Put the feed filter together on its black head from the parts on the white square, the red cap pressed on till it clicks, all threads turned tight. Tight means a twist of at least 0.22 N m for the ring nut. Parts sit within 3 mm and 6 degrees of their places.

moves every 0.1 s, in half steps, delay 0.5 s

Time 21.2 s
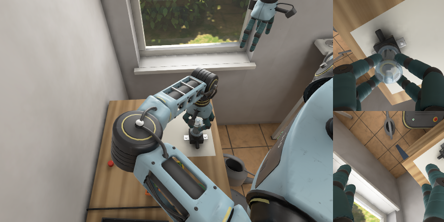C552 R575609416500600500437500422112t519434631i519566631m481566631r481434631e645571392 L521661358500600500410500544018t519517629i519483630m481483630r481518630e480585297

Li502526487m502526487r502472485
Li502526487m502526487r502472485
L500500498t499491497i501516493m501516493r501482492
L501502496500498500500t500498499i500503499m500503499r500497499
L501502496500496500500t500502500i500498500m500498500r500502500
L501502496500494500500t500504500i500497500m500497500r500504500
L498502498500492500500t499508500i500492500m500492500r500509500
Lt499524501i500477500m500477500r500523500
L498492498500494500500t499524501i500474500m500474500r500523500
L501470496t500516501i500483501m500483501r500516500
L497446495500496500500t500505500i500493500m500493500r500506500
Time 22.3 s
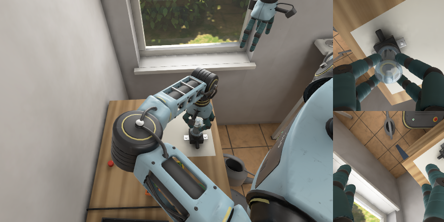C552 R575609416500600500437500422112t519434631i519566631m481566631r481434631e645571392 L521661358500600500410500543020t520518629i519481630m481481630r481519630e480585297

L487426492500492500500
L468422487500488500500t500499500i500501500m500501500
L439436478500484500500
L410462469500480500500
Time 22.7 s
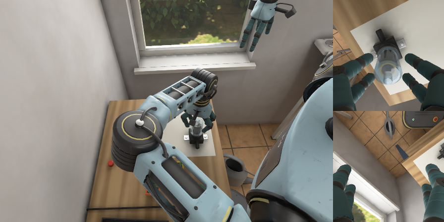C552 R575609417500600500437500422112t519434631i519566631m481566631r481434631e645571392 L521661358500600500408500540057t519538631i519464631m481464630r481536631e480585297

L389492462500478500500
L377518456500478500500
L375538456500478500500
L377552456500476500500
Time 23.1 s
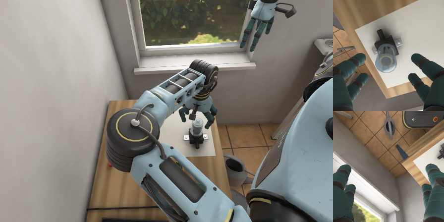C552 R575609416500600500437500422112t519434631i519566631m481566631r481434631e645571392 L519651358500600500407500536069t519543631i519457631m481457631r481542631e478580294

L381562459500476502500
L385570459500476502500
L389576460500478502500
L399580463500478502500
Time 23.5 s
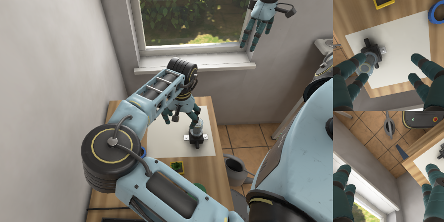C552 R575609416500600500437500422112t519434631i519566631m481566631r481434631e645571392 L502648352500600500403500524068t519542631i519458631m481458631r481542631e471579283

L410580467500480502500
L429574474500482502500
L455560481500486502500
L478540488
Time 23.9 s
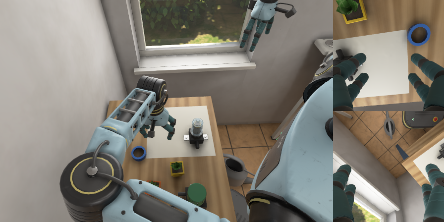C552 R575609416500600500437500422112t519434631i519566631m481566631r481434631e645571392 L482657346501600500401501511068t519542631i519458631m481458631r481542631e465584273

L491522494
L498508498502498500500
hold
hold
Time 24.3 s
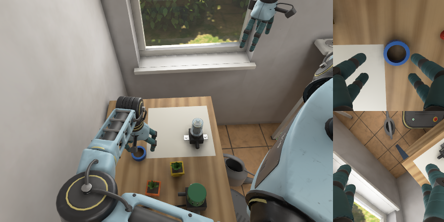C552 R575609416500600500437500422112t519434631i519566631m481566631r481434631e645571392 L466671341501600500400501499068t519542631i519458631m481458631r481542631e463591268

L500512498
L500526498
L500534498
L503532496
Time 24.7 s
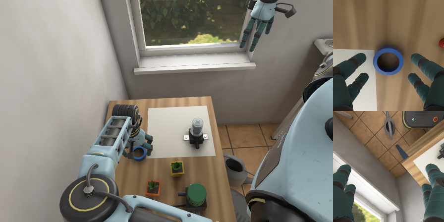C552 R575609416500600500437500422112t519434631i519566631m481566631r481434631e645571392 L463676340500600500400500495068t519542631i519458631m481458631r481542631e463593268

L501520496
L501510496
hold
hold
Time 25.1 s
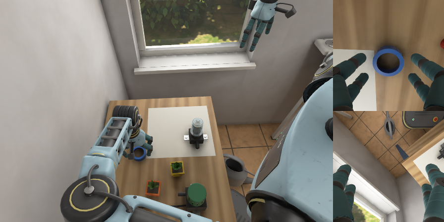C552 R575609416500600500437500422112t519434631i519566631m481566631r481434631e645571392 L463678340500600500400500495068t519542631i519458631m481458631r481542631e463594268

hold
Lt500488500i500512500m500513500r500488500
hold
Lt500488500i500512500m500512500r500488500
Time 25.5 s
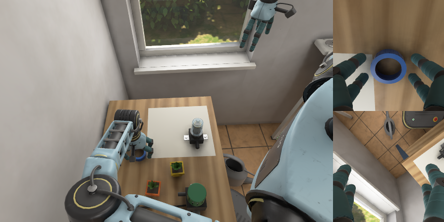C552 R575609416500600500437500422112t519434631i519566631m481566631r481434631e645571392 L463682340500600500400500495068t519542631i519458631m481458631r481542631e464596269

Lt500489500i500512500m500512500r500488500
Lt500497499i500505499m500505499r500495499
Lt500488497i500518495m500520495r500481495
Lt500479492i500532487m500535486r500467487
Lt500475491i500537483m500540482r500462483
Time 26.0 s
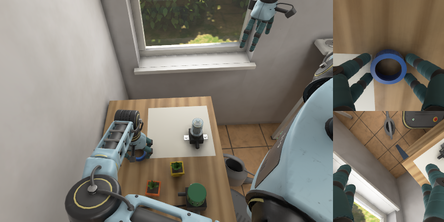C552 R575609416500600500437500422112t519434631i519566631m481566631r481434631e645571392 L463682340500600500400500495049t519532631i519467631m481467631r481533631e464596269

L502488498500498500500i500536484
L504470499500496502500m500538483e499480504
L518448503500492502500e498466502
L539430510500484500500
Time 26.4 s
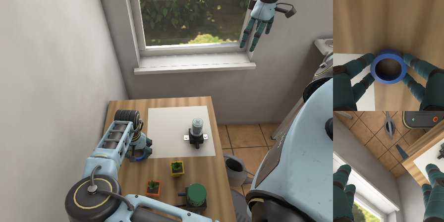C552 R575609416500600500437500422112t519434631i519566631m481566631r481434631e645571392 L463682340500600500400500495040t519528630i519472631m481471631r481529631e464596269

L564420518500478500500
L583416525500472500500
L597418528498470500500
L602422531498470498500
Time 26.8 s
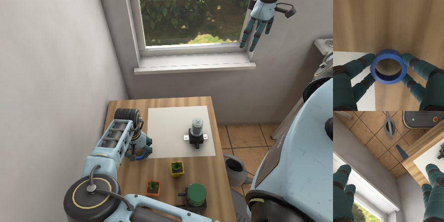C552 R575609416500600500437500422112t519434631i519566631m481566631r481434631e645571392 L463680340500600500400500493038t520527630i519473630m481472631r481528631e463595269

L606428531500470498500
L610432532500470498500
L612436532500470498500
L614440532500470498500
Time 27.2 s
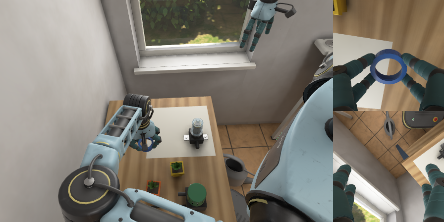C552 R575609416500600500437500422112t519434631i519566631m481566631r481434631e645571392 L474667343499600500402499481038t520527630i519473630m481472631r481528631e464588270

L614448532500470500500
L614456534500472500500
L604470531500474498500
L587488526500478498500
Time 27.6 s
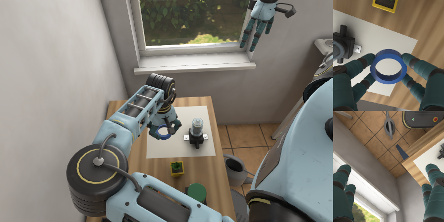C552 R575609416500600500437500422112t519434631i519566631m481566631r481434631e645571392 L492655349500600500407499464038t520527630i519473630m481472631r481528631e467582277

L562504516500484498500
L533512507
L514518500502496500500
L505524497
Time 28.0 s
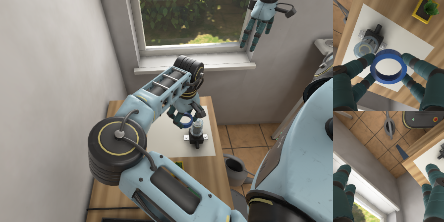C552 R575609416500600500437500422112t519434631i519566631m481566631r481434631e645571392 L511646355499600499414499448038t520527630i519473630m481472631r481528631e474577288

L503532496
L501536496
L500538498
L500536498
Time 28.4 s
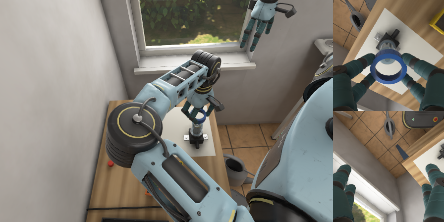C552 R575609417500600500437500422112t519434631i519566631m481566631r481434631e645571392 L521647358500600499419499441038t520527630i519473630m481472631r481528631e480577295

L499528496
L499516496
hold
hold
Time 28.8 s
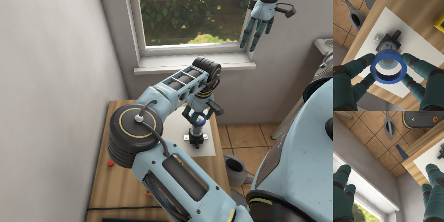C552 R575609416500600500437500422112t519434631i519566631m481566631r481434631e645571392 L521652358499600500420499441038t520527630i519473630m481472631r481528631e480579296

hold
L500502498500500498500
L502506498t499478492i501536484m501538482r501463483
L500510498
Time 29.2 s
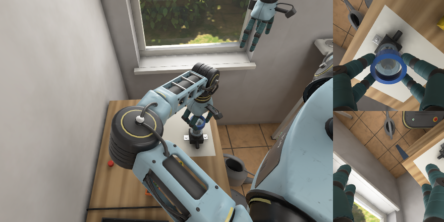C552 R575609416500600500437500422112t519434631i519566631m481566631r481434631e645571392 L521656358500600500420499441038t520527630i519473630m481472631r481528631e480581296

L500512498
L501512496
L501512496i501536484m501538482r501463483
L501510496i501536484m501538482r501463483
Li501536484m501538482r501463483
Li501536484m501538482r501463483
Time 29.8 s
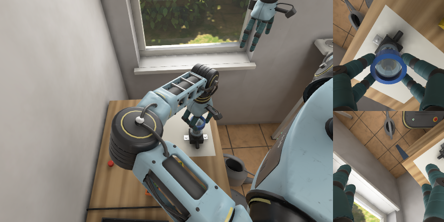C552 R575609416500600500437500422112t519434631i519566631m481566631r481434631e645571392 L521657358500600500420500441038t520527630i519473630m481472631r481528630e480582296

Li501536484m501538482r501463483
Li501536484m501538482r501463483
Li501536485m501538482r501463484
L500504498t499478493i501536485m501538482r501463484
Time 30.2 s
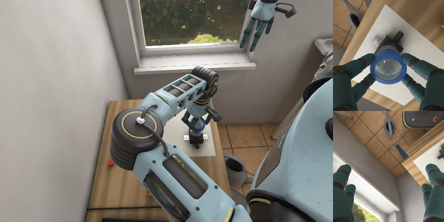C552 R575609416500600500437500422112t519434631i519566631m481566631r481434631e645571392 L521660358500600500420500441038t519527630i519473630m481472631r481528630e480583297

L500514498i501536485m501538482r501463484
L500526498i501536485m501538482r501463484
L500538498i502536484m501538482r502463483
L501542496i502536484m502538482r502463483
L501542496i502536484m502538482r502463483
L500534498502500500500i502536485m502538482r502463484
L498526498i502536485m502538482r502463484
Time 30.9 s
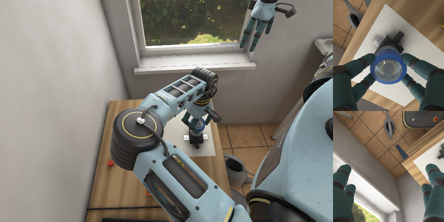C552 R575609416500600500437500422112t519434631i519566631m481566631r481434631e645571392 L521661358500600500420500441038t519527630i519473630m481472631r481528631e480584297

L500518498i502536485m502538482r502463484
L500512498i502536485m502538482r502463484
L500508498i502536485m502538482r502463484
Li502536485m502538482r502463484
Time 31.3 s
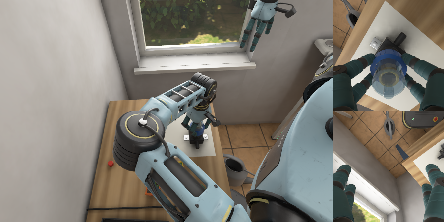C552 R575609416500600500437500422112t519434631i519566631m481566631r481434631e645571392 L521667358500600500420500441038t519527630i519473630m481472631r481528630e481587298

Li502535484m502538482r502463483
Li502535484m502537482r502463483
Li502535484m502537482r502463483
Li502535484m502537482r502463483
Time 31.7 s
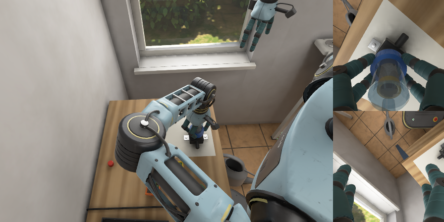C552 R575609416500600500437500422112t519434631i519566631m481566631r481434631e645571392 L521671358500600500420500441038t519527630i519473630m481472631r481528631e481589298

L498500498500502500500i502535484m502537482r502463483
L498500498500520500500i502535484m502537482r502463483
L498502498500542500500i502535484m502537482r502463483
L498502498500578502500i502535484m502537482r502463483
L498500498500608502500i502535484m502537482r502463483
L500500498500628502500i502535484m502537482r502463483
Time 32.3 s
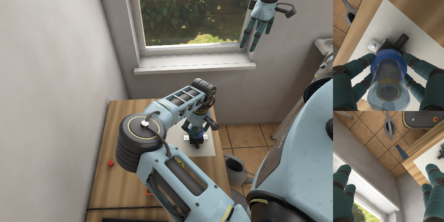C552 R575609416500600500437500422112t519434631i519566631m481566631r481434631e645571392 L521672358500600500420500441038t519527630i519473630m481472630r481528630e481589298

L500502498500636500500i502535484m502537482r502463483
L500502498500640500500i502535484m502537482r502463483
L500502498500640500500i502535484m502537482r502463483
L500500498500640502500i502535484m502537482r502463483
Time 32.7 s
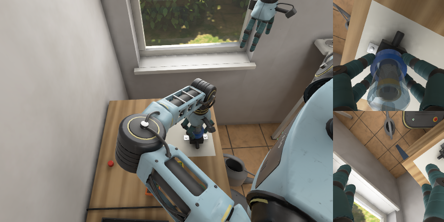C552 R575609416500600500437500422112t519434631i519566631m481566631r481434631e645571392 L521672358500600501406500465038t519527630i519473630m481472630r481528630e481589298

L500500498500640502500i502535484m502537482r502463483
L500500498500640502500i502535484m502537482r502463483
L500502498500640500500i502535484m502537482r502463483
L500502498500640500500i502535484m502537482r502463483
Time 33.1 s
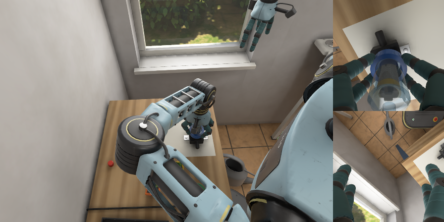C552 R575609416500600500437500422112t519434631i519566631m481566631r481434631e645571392 L521672358500600500409500541038t519527630i519473630m481472630r481528630e481590298

L500500498502640500500i502535484m502537482r502463483
L500500498502640500500i502535484m502537482r502463483
L500502498502638500500i502535485m502537482r502463483
L500502498502638500500i502535485m502537482r502463483
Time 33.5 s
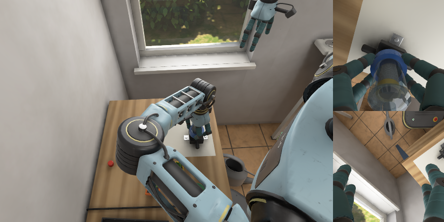C552 R575609416500600500437500422112t519434631i519566631m481566631r481434631e645571392 L521672358500600500467500594038t519527630i519473630m481472630r481528630e481591298

L500500498502640500500i502535485m502537482r502463483
L500500498500640500500i502535485m502537482r502463483
L500502498500640502500i502535485m502537482r502463483
L500502498502640500500i503535485m502537482r502463483
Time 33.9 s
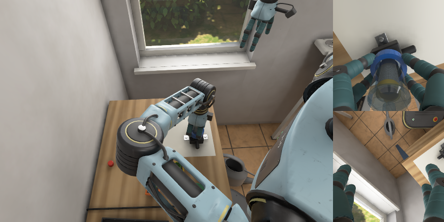C552 R575609416500600500437500422112t519434631i519566631m481566631r481434631e645571392 L521672358500600500545500589038t519527630i519473630m481472630r481528630e480592298

L500502498502640500500i503535485m502537482r503463483
L498500498500640500500i503535485m502537482r503463483
L498500498500638500500i503535485m503537482r503463483
L498502498500638500500i503535485m503537482r503463483
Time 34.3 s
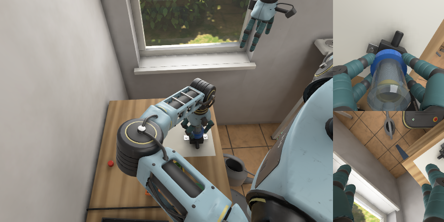C552 R575609416500600500437500422112t519434631i519566631m481566631r481434631e645571392 L521672358500600500596500529038t519527630i519473630m481472630r481528630e480593298

L498502498500638500500t498478493i503535485m503537482r503463483
L498502498500640500500i503535485m503537482r503463483
L498502498500640500500i503535485m503537482r503463483
L498502498500640500500i503535485m503537482r503463483
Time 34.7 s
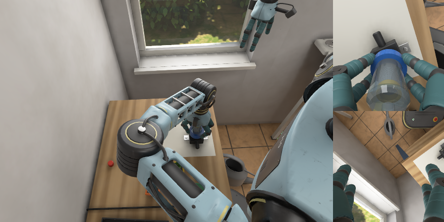C552 R575609416500600500437500422112t519434631i519566631m481566631r481434631e645571392 L521672358500600500587500451038t519527630i519473630m481473630r481528630e480593298

L498502498500632500500i503535485m503537482r503463483
L498502498500594500500i503535485m503537482r503463483
L498500498500552500500i503535485m503537482r503463483
Li503535485m503537482r503463483
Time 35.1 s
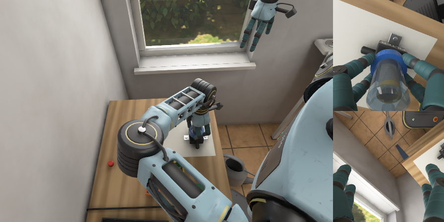C552 R575609416500600500437500422112t519434631i519566631m481566631r481434631e645571392 L521672358500600500525500403038t519527630i519473630m481472630r481528630e480594298

Li503535485m503537482r503463483
Li503535485m503537482r503463483
Li503535485m503537482r503463483
L498502498500498500500t499488497i502519494m502520493r502480494
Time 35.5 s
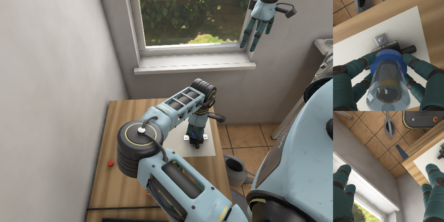C552 R575609416500600500437500422112t519434631i519566631m481566631r481434631e645571392 L521672358500600500459500409038t519527630i519473630m481472630r481528630e480594297

L498502498500496500500t500501500i500501500m500501500r500501500
L498500498500492500500t500502500i500498500m500498500r500502500
L498500498500490500500t500504500i500496500m500496500r500504500
L498500498500476500500t500507500i500492500m500494500r500506500
L498500498500456500500t500508500i500492500m500493500r500507500
L498498498500426500500t500506501m500495501r500505501
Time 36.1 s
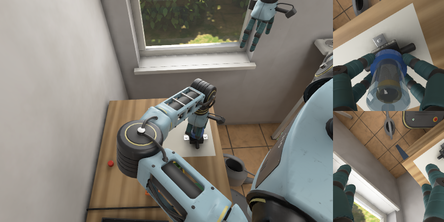C552 R575609416500600500437500422112t519434631i519566631m481566631r481434631e645571392 L521672358500600500455500411039t519527630i519473630m481472630r481529631e480594297

L500498498500394500500t500502501i500497501r500502501
L500496498500372500500i500500501
L500498498500362500500
L499498496502358500500
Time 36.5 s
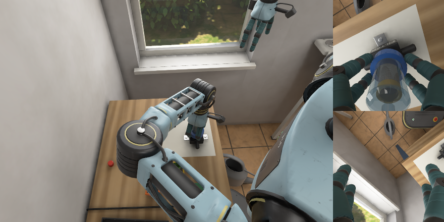C552 R575609417500600500437500422112t519434631i519566631m481566631r481434631e645571392 L521672358500600500462500407050t519533630i519467630m481467630r481533631e480594297

L499498496502358500500
L501498496502356500500e502494502
L500498498500356500500
L500498498500356500500
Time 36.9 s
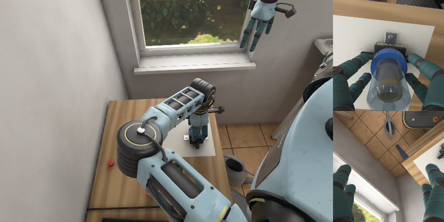C552 R575609416500600500437500422112t519434631i519566631m481566631r481434631e645571392 L521672358500600500521500402058t519537631i519463631m481463631r481537631e480594297

L500500498500356500500
L501500496500358500500
L501500496502358500500
L501498496502356500500
